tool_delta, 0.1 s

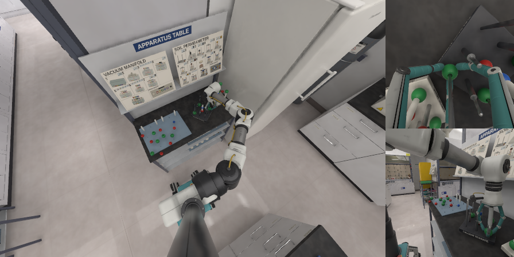R 163 1069 742, -2 100 2, -94 -3 35, 29, tips 0 -20 199, 18 11 199, -19 11 199. Base. Camera 1110, 0 90 44, 100 0 0

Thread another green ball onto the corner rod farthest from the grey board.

R500499498500500500502t500499500i502501500m500501500 B500500500
